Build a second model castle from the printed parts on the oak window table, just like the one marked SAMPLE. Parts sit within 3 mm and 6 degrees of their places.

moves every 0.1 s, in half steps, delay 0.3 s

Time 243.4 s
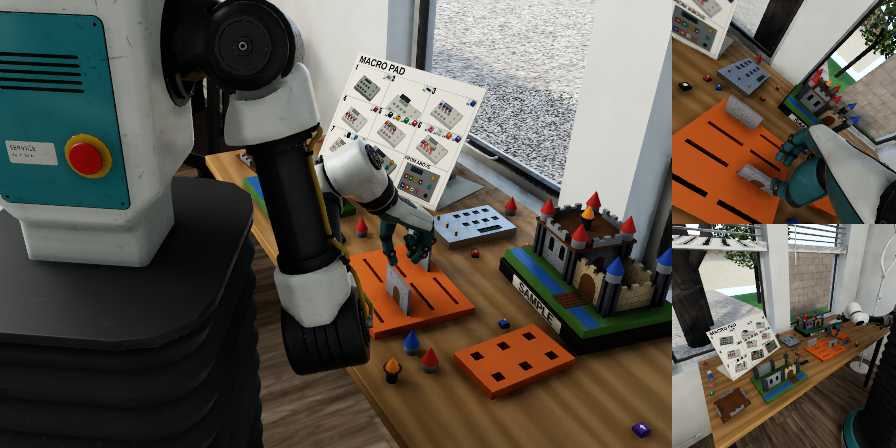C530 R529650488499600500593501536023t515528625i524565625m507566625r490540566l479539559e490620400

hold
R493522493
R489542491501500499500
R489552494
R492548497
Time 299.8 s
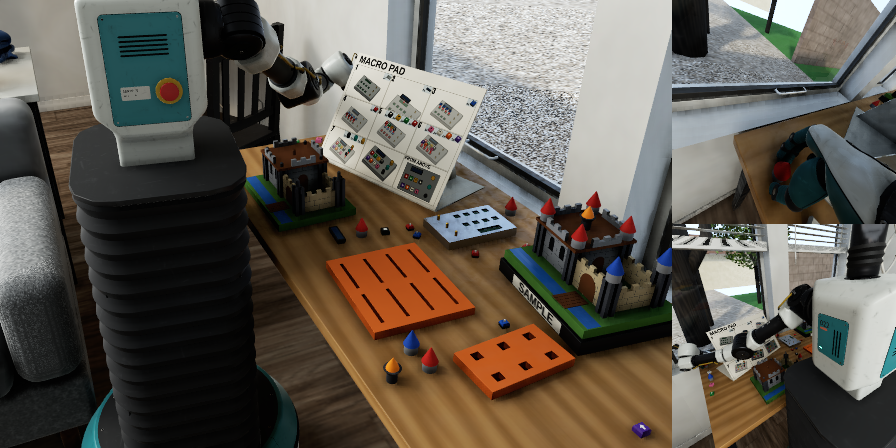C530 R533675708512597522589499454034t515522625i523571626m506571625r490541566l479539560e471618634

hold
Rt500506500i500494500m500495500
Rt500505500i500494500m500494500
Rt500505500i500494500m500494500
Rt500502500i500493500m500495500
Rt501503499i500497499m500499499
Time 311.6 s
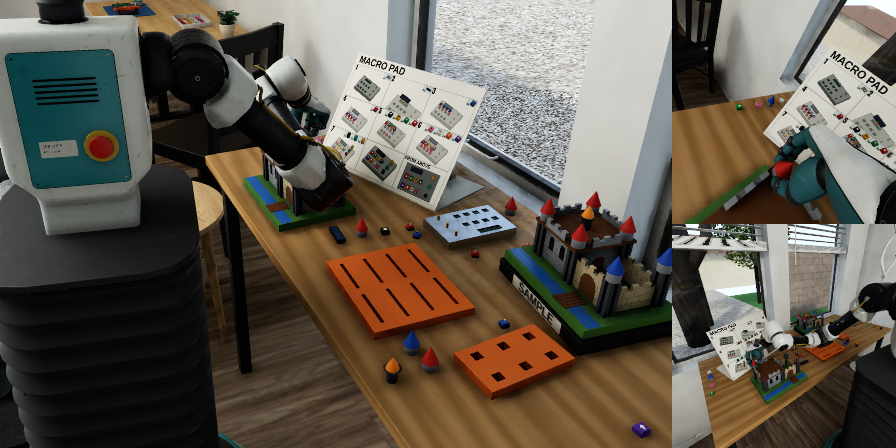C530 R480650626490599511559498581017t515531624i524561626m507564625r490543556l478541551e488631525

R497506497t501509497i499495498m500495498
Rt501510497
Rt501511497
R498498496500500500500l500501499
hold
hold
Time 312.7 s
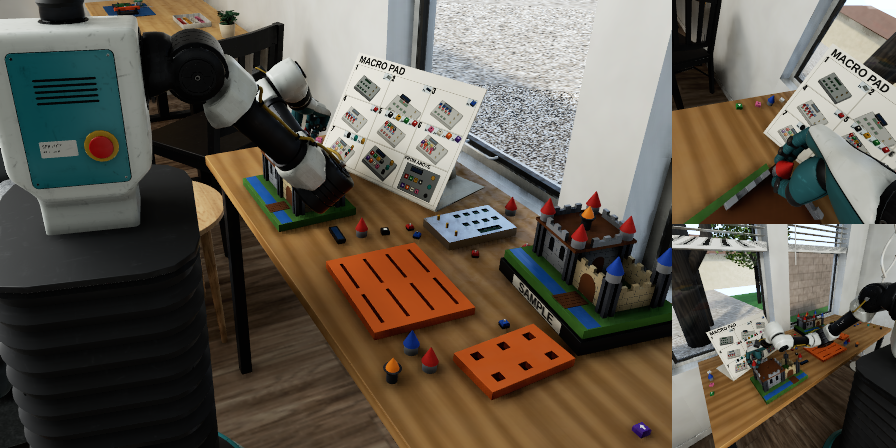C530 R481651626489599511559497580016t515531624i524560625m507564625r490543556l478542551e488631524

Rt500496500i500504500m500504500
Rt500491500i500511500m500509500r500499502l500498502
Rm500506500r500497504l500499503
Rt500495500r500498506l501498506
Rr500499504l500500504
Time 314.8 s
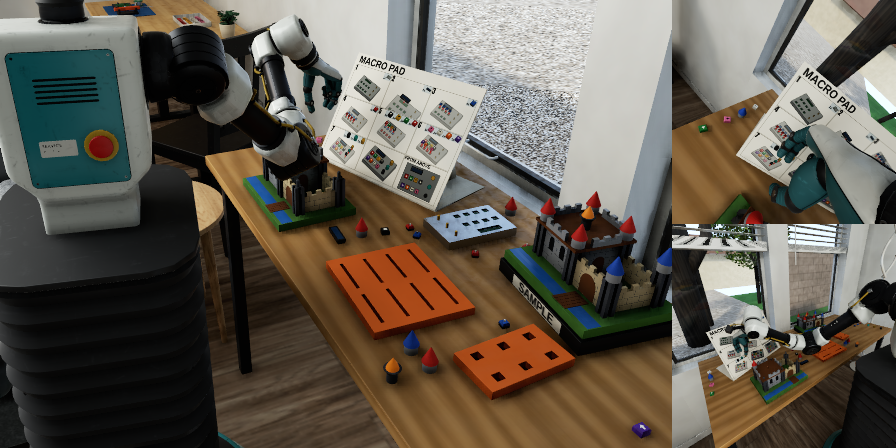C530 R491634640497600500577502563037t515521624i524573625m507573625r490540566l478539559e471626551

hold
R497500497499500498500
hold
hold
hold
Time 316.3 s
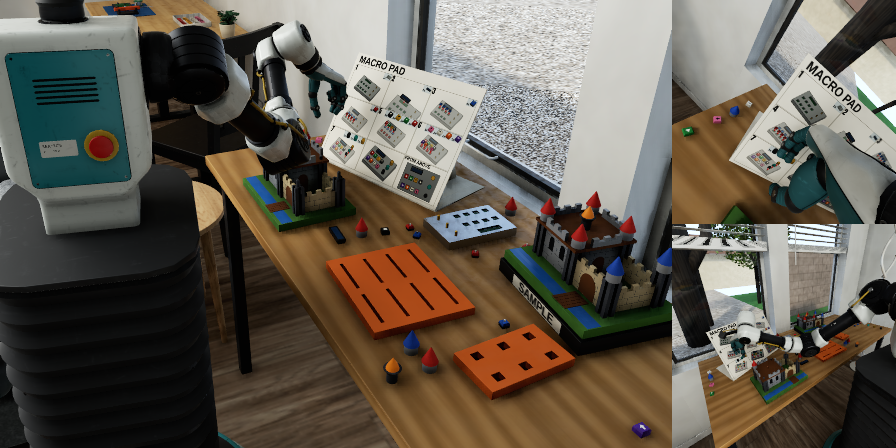C530 R494639643500600498580502559037t515521624i524573625m507573625r490540566l478539559e468626554

B534493511
B539492513
B542491514
B543491514
B542492514
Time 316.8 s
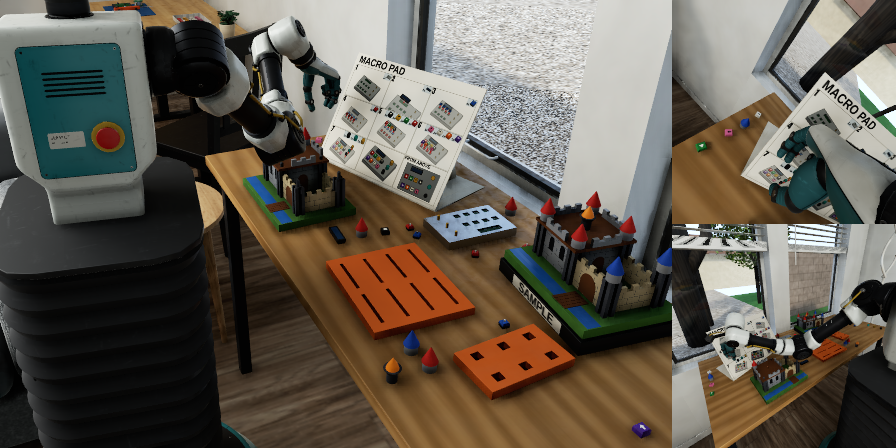C530 R489639656500600498579501561037t515521624i524573625m507573625r490540566l478539559e465626567

B537493513
B532495510
B524497507
B515498504
B507500502
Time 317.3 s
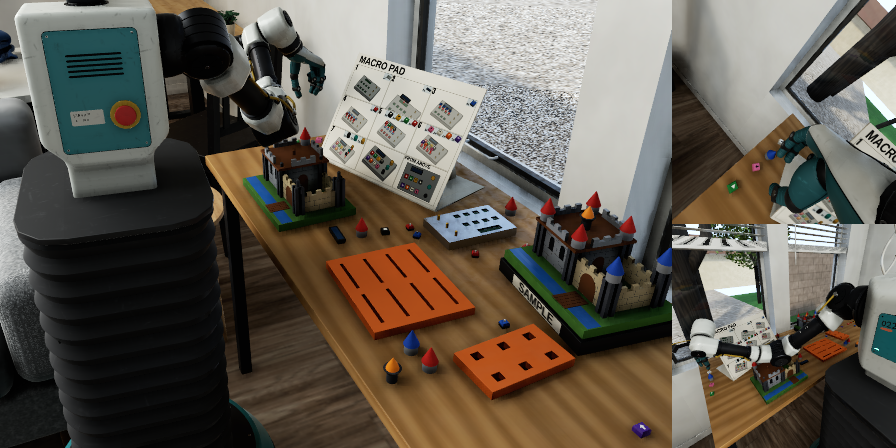C530 R479639683500600498575501566037t515521624i524573625m507573625r490540566l478539559e459626593

hold
hold
hold
hold
hold
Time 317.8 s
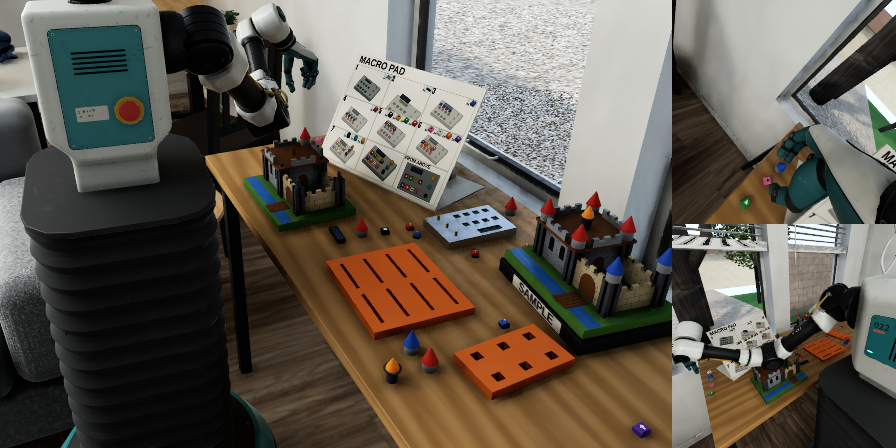C530 R475638691500600498574501567037t515521624i524573625m507573625r490540566l478539559e454625603

hold
R515516501497504497500t500501500
R536536501494508496500t501505500i499498500m499497500
R558556502491512492500t501500500i499500500m499500500
R568566503491514490500t500505499i500497499m500497499
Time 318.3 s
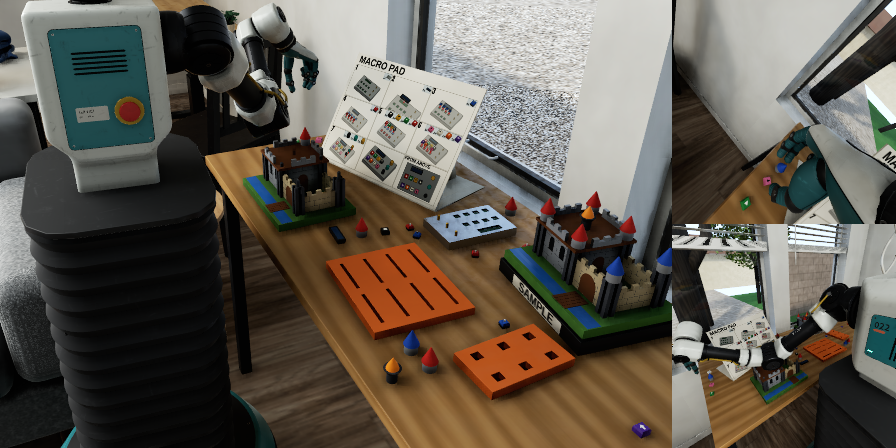C530 R475638692500600498574501567037t515521624i524573625m507573625r490540566l478539559e454625604

R570568503490514489500t500498500i501500500m500501500
R566566502488514489500
R551554502491510490500i500501501
R536538501494508494500
R516520499
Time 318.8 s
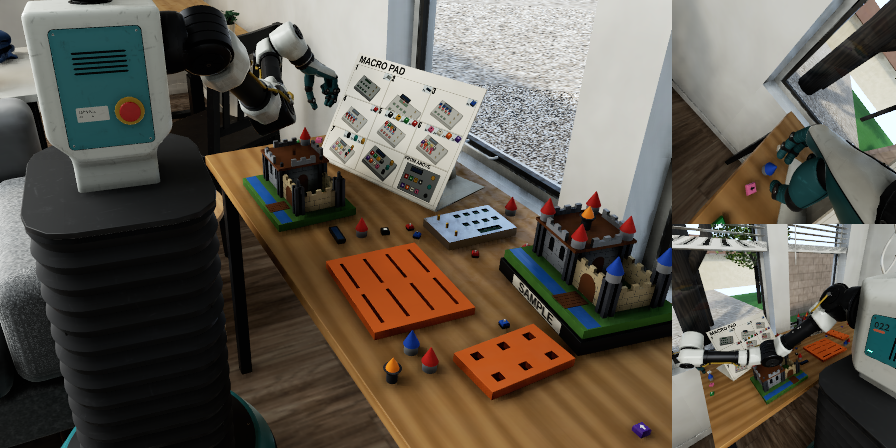C530 R492653692506599489582501558032t515524624i524571625m506571625r490540566l478539559e457624604

hold
hold
R499518498501500497500
R505536496
R504550494499498498500
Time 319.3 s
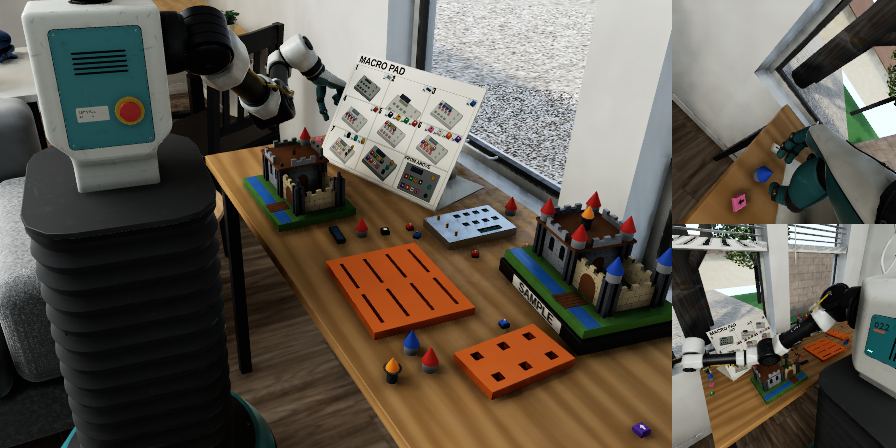C530 R499660692509599485585501553035t515522624i524572626m506572625r490540566l478539559e457621606

R499548496
R495544497
R495536497
R495530497
R495522497
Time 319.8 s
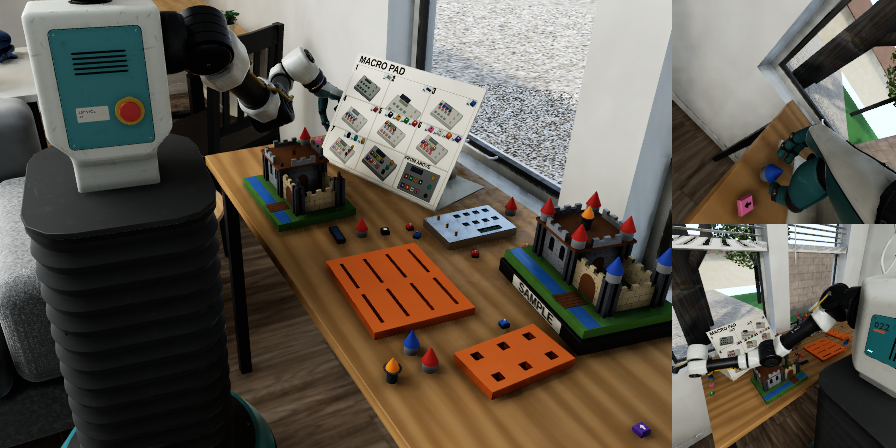C530 R500669691510598485584500554035t515522624i524572626m506572625r490540566l478539559e456623605

R495512497
hold
hold
R497502499t500505500i500494500m500495500
hold
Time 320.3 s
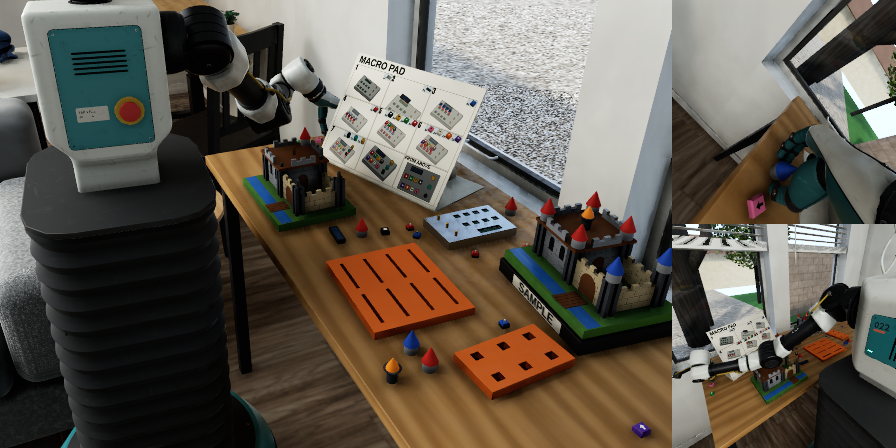C530 R500675691510598486584500554035t515522624i524572626m506572625r490540566l478539559e455623605

R497502499i500494500m500495500
Rt500504500i500493500m500495500
Rm500495500
Rt500503500i500493499m500495500
Rt500499500i500493499m500498500
Ri500495500m500501500
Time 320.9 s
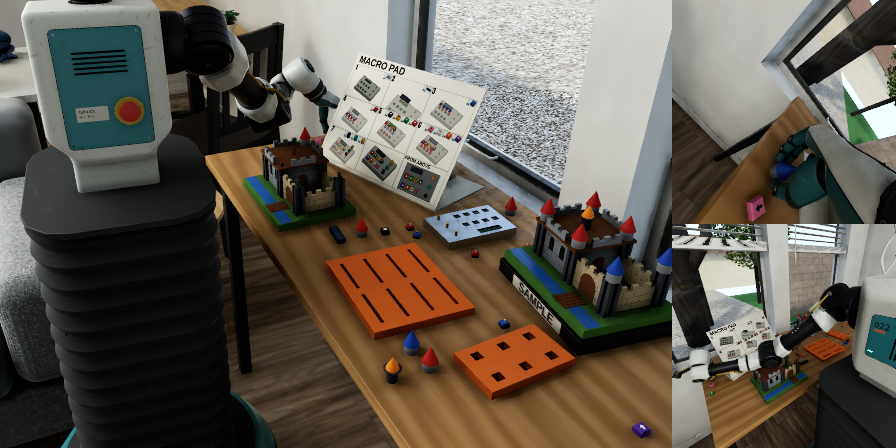C530 R501675692510598486584499554022t515528624i524564626m506565625r490540566l478539559e455623605

Rt500505499i499498499m500498499
Rt501511497i499497498m500496498r500500498l501500498
Rt501514497i499496498m500494498r500500497
Rt501512497i499495498l501501497
Rr500500497
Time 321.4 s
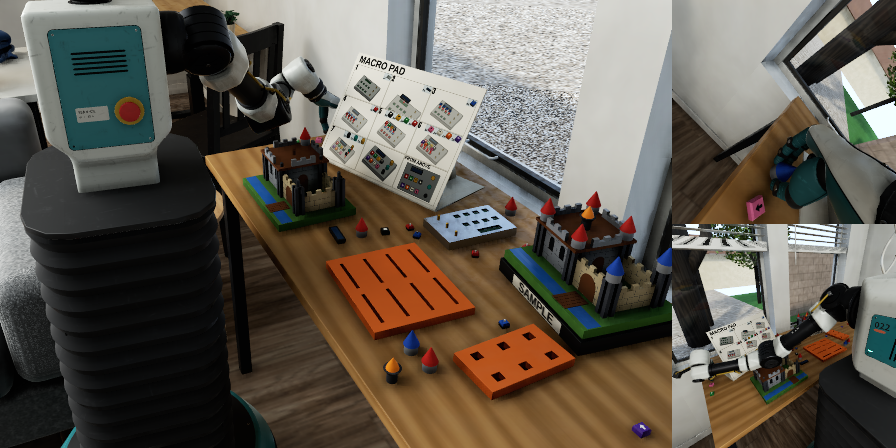C530 R501675691510598486584499554018t515528624i524560626m506562625r490540566l478539559e455623605

Rt501510498r500500497l500500498
Rl500500498
R495498497r500500497l500500498
R495478497
R495452497t501510497r500501497l500501498
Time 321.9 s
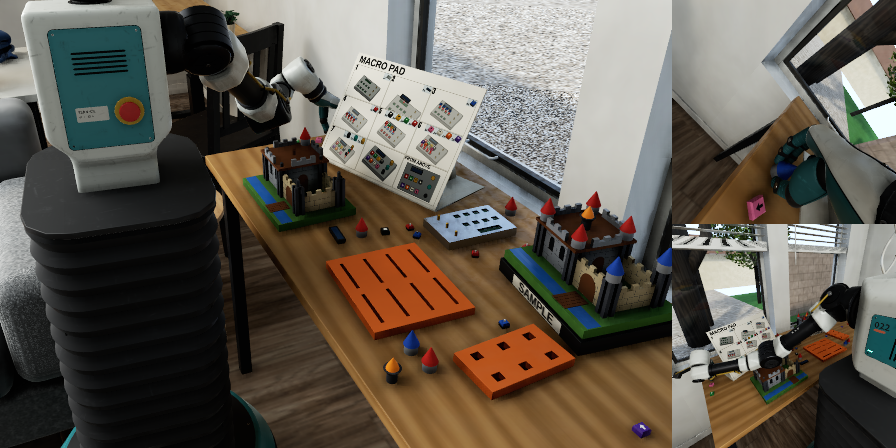C530 R500675691510598486584499554016t515530624i524560625m506562625r490540561l479540555e455623605

R489432497
R480426496500498500500
R472432492500486500500r500501499l500501498
R467438488500474500500
R455442483498466501500
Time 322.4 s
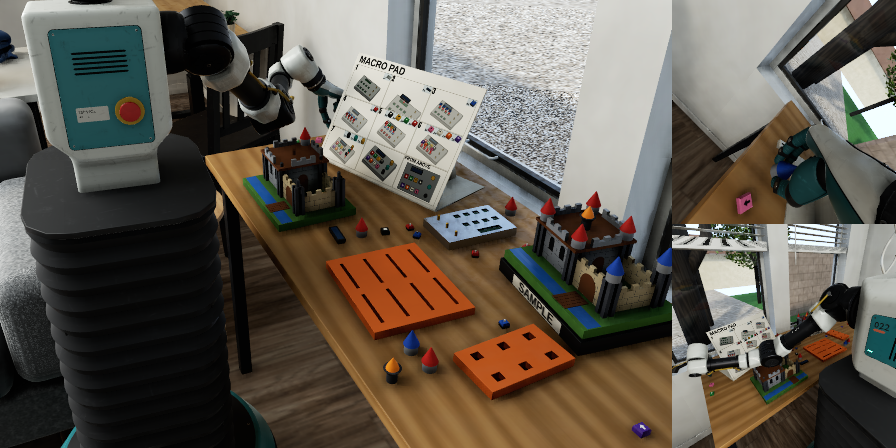C530 R499665691510599486584499554016t515530624i524560625m506562625r490541558l478541552e457623604

R444438482498462501500r500501499
R439434480497462499500
R436432479497460499500
R434432479498460501500
R435434481498462501500
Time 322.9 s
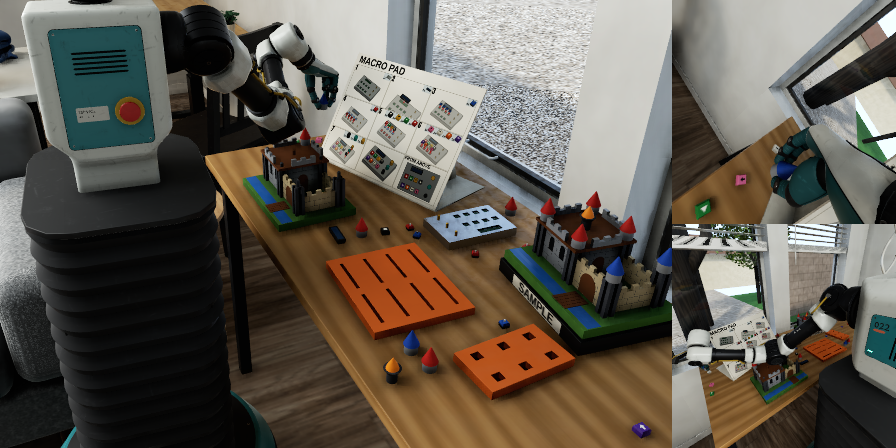C530 R490648687513599489568499573016t516530624i524560625m506562625r490542556l478542551e462626598

R435434481500462500500
R438440484500464500500
R448452489498470501500
R461466496498478501500
R475484500498488501500
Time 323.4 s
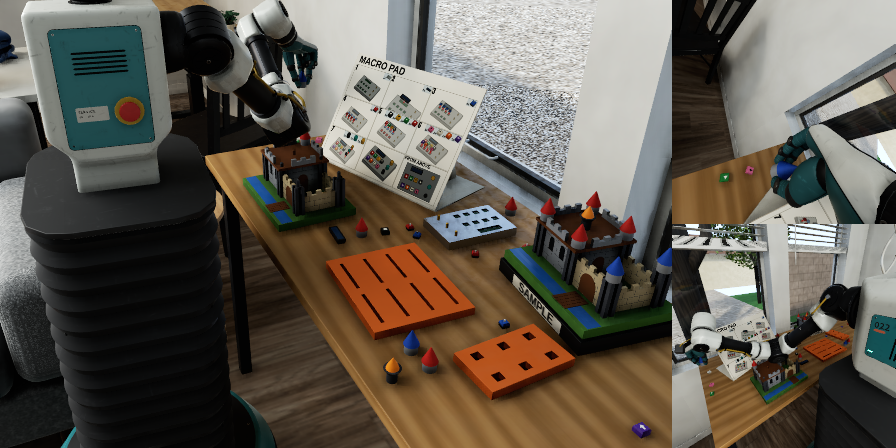C530 R475630681517598494541498591016t516530624i524560625m506562625r490542556l478542551e465627596

hold
hold
hold
B499499500
B495498498
B489495495
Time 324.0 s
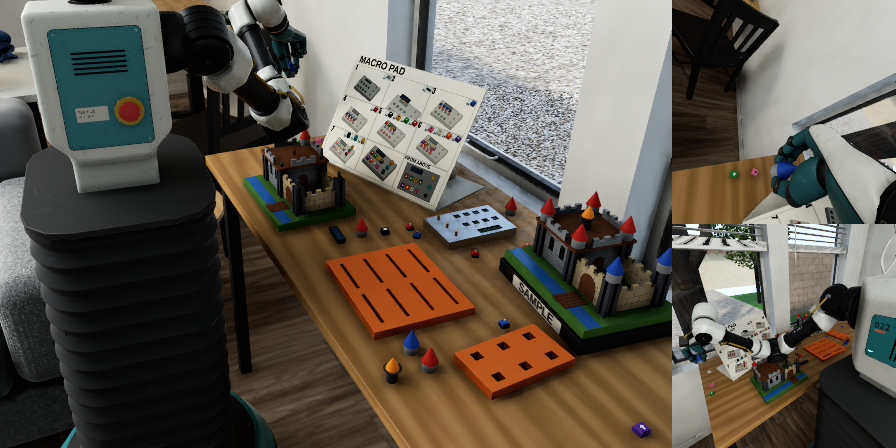C530 R469624678517598495528500596016t516530624i524560625m506562625r490542556l478542551e465626598

Ri499495499m500494497r499501500 B483492493
B477490491
B471488489
B467485487
B463483485
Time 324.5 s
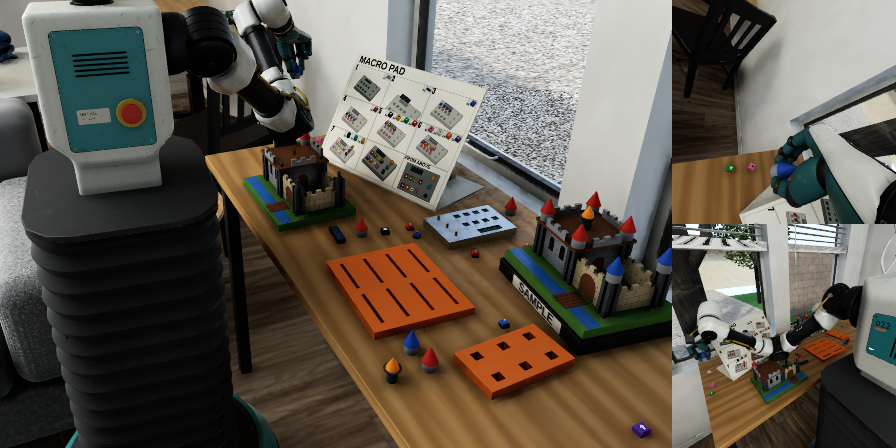C530 R474624674517598495530500595016t516530624i524560625m506562625r490542556l478542551e469626593

B459482484
R495502508502500499500 B456481482
B454480481
B451479480
R494504507 B450479480
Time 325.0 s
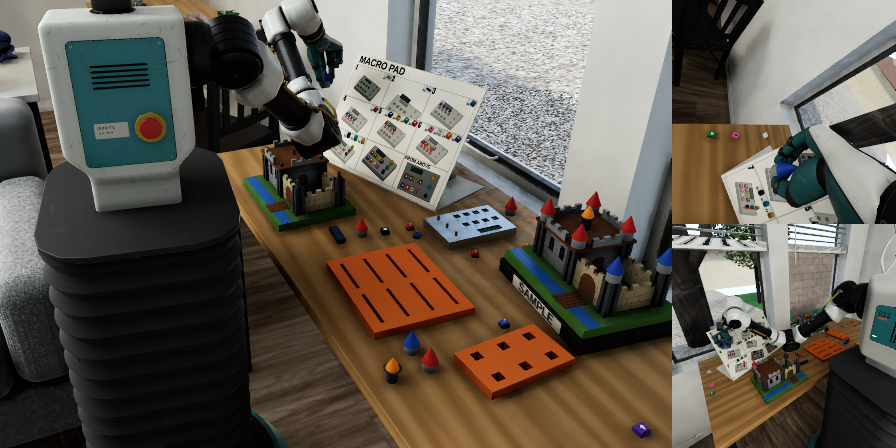C530 R496624655516598494535500594016t516530624i524560626m506562625r490543556l478542551e485626574

B450479479
B451480480
B453480481
B454481481
B456482482
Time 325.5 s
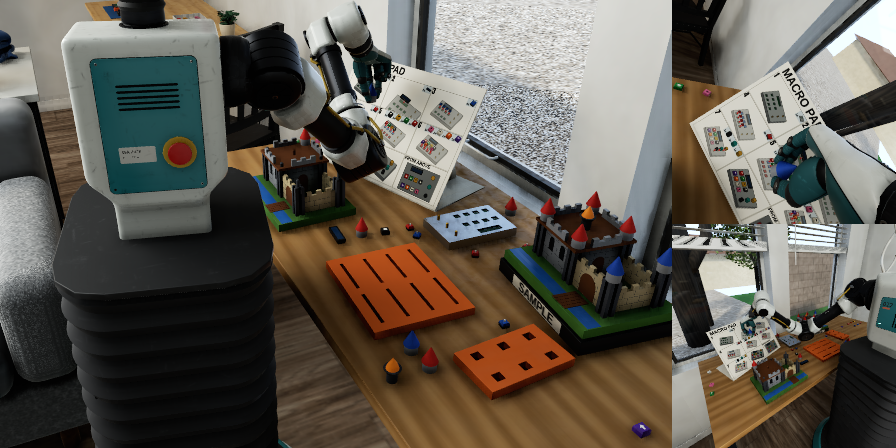C530 R524624625516599494542499591016t516530624i524560626m506562625r490543556l478542551e508626546

R496504509 B459483483
B464484485
B468486487
B473489489
B479491490
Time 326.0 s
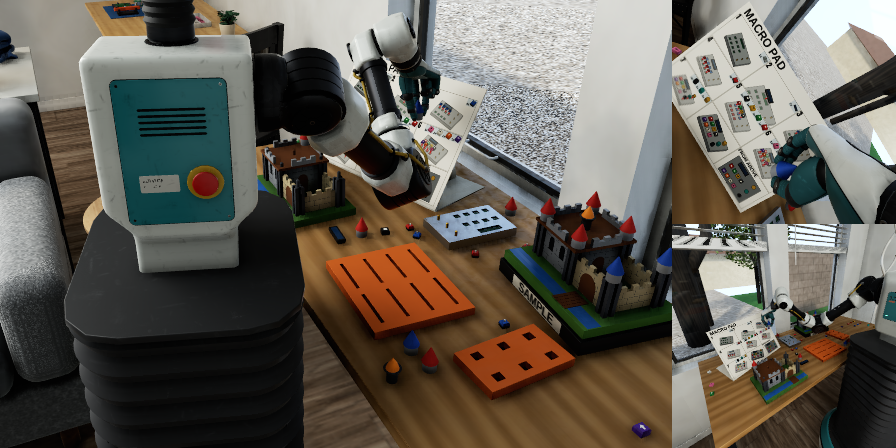C530 R548624595515599493548499588016t516530624i524560626m506562625r490543556l478542551e525626518

B499499500
R504508511
hold
hold
hold
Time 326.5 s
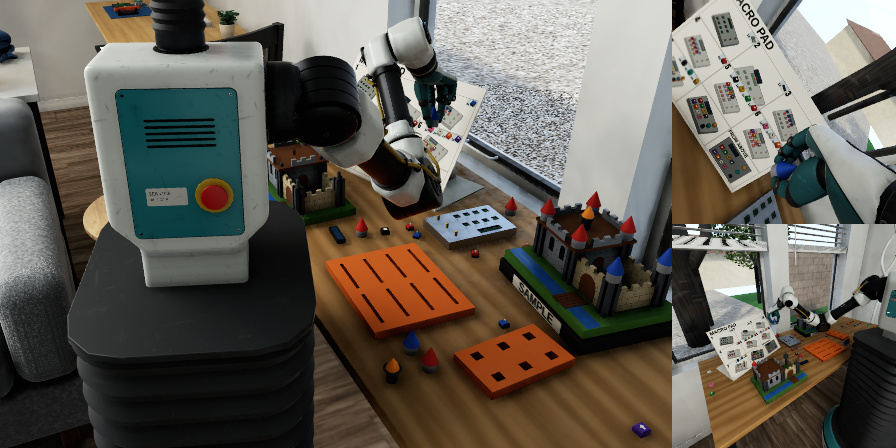C530 R553624588516598492549500587016t516530624i524560626m506562625r490543556l478542551e528626511

R499506510
hold
hold
hold
hold
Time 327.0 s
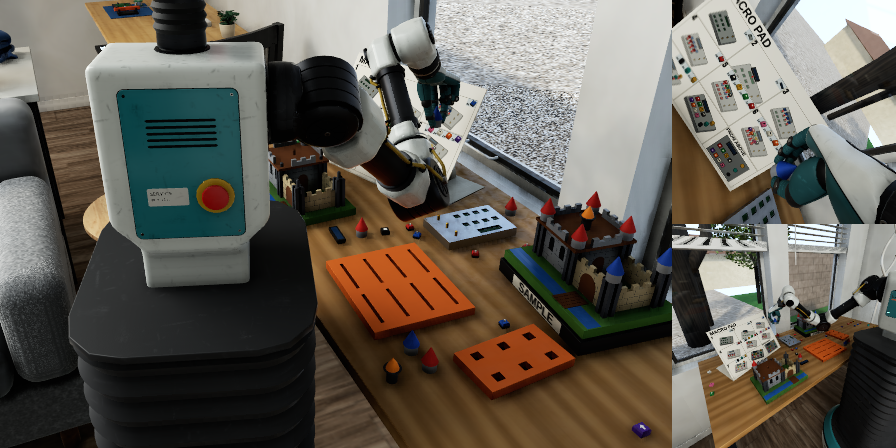C530 R555624586515599492550499587016t516530624i524560626m506562625r490543556l478542551e531626509

hold
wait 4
B498503501
B492510502
B486518504
B485519504
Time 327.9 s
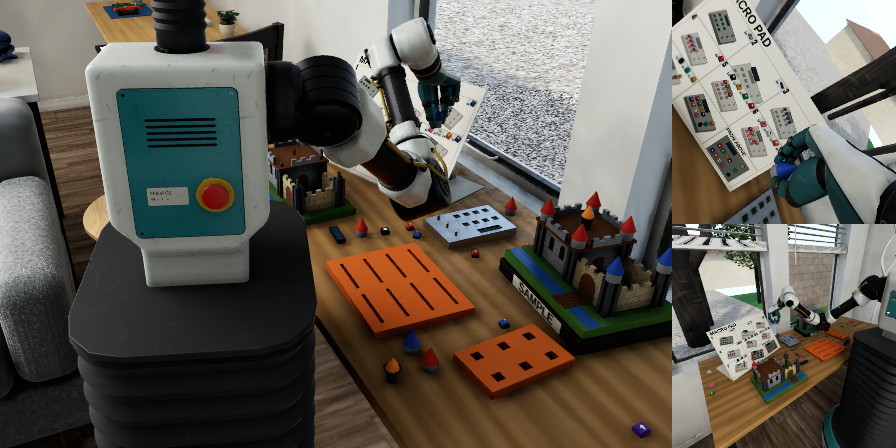C530 R555624587515599492550499587016t516530624i524560626m506562625r490543556l478542551e531626509

B491511502
R500508512
hold
hold
hold
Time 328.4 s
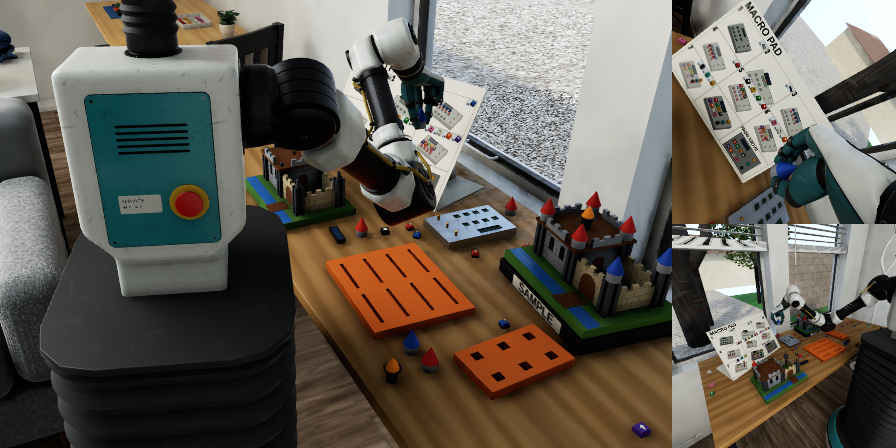C530 R546623582516598493548498588016t516530624i524560626m506562625r490543556l478542551e525626504

R485496502
hold
hold
hold
hold
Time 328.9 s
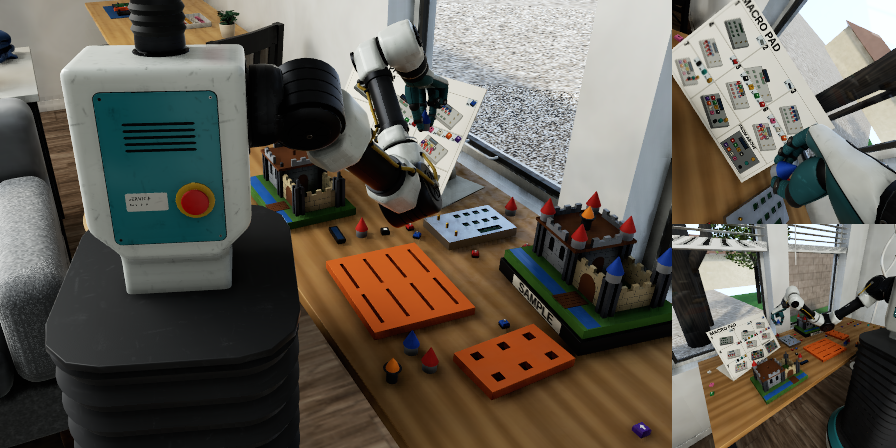C530 R547624582515599493549499587016t516530624i524560626m506562625r490543556l478542551e526626503

hold
R470512504500494500500
R446524504502488499500
R421536505502480499500
R409542507502478496500
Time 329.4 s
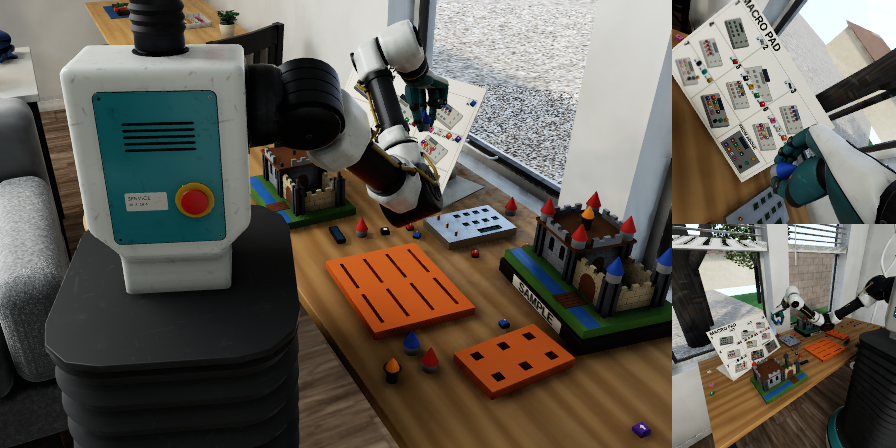C530 R547624582515599493549499587016t516530624i524560626m506562625r490543556l478542551e526626502

R402548507502476496500
R401550505503474498500
R400548503502474499500
R400548503502474499500
R405546505503476498500t499510497
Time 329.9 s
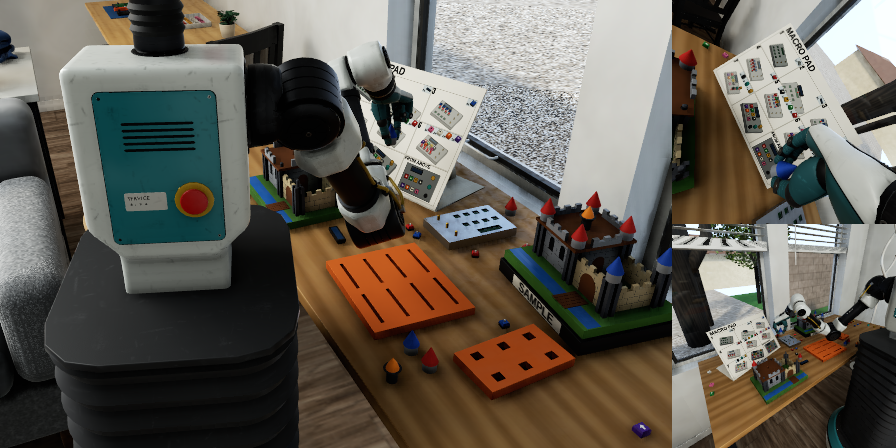C530 R527633582518598498532496595016t516530624i524560626m506562625r490543556l478542551e511636501

R411544503503478498500
R428536503502482499500
R448526503502486499500
R472516503
hold
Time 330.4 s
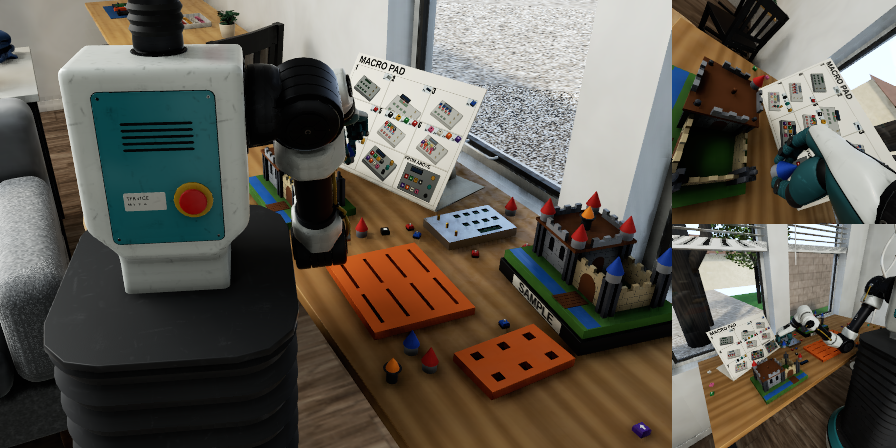C530 R505644582518598504512494599016t515530624i524560626m506562625r490543556l478542551e487645495

hold
Rt501510498m499494498
hold
R497504502501500502500
R499506498500500504500
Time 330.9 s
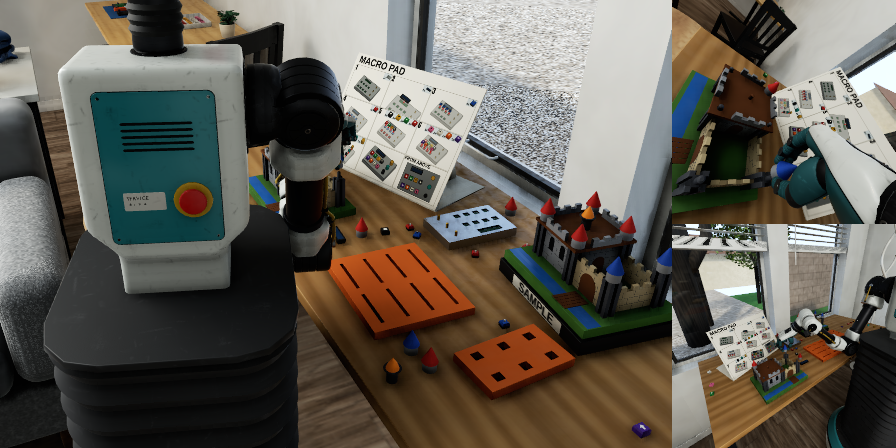C530 R500646582519598505507493600016t515530624i524560626m506562625r490543556l478542551e480646492

R501508497501502506500
R501510497
R498512501501500502500
R497514502
R495514503
